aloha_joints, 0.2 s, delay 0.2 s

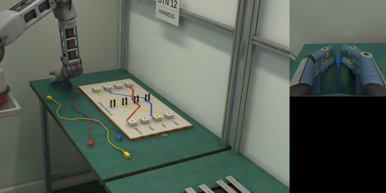R joints -27 63 111 -66 -62 96, 671 443 34, 0 90 -44, 100 1 0, 16, tips 18 -16 147, 18 17 147, -18 16 147, -18 -17 147. Torso joints 473. Base. Camera 54 -1577 817, 45 80 -39, 88 -48 4
[-0.476, 1.091, 1.942, -1.150, -1.073, 1.679, 0.13, 0.018, -0.016, 0.147, 0.018, 0.017, 0.147, -0.018, 0.016, 0.147, -0.018, -0.017, 0.147, 0.473, 0.000, 0.000, 0.000]

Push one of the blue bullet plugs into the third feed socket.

[-0.475, 1.094, 1.939, -1.155, -1.076, 1.688, 0.02, 0.018, -0.008, 0.147, 0.018, 0.009, 0.147, -0.018, 0.012, 0.147, -0.018, -0.012, 0.146, 0.473, 0.000, 0.000, 0.000]
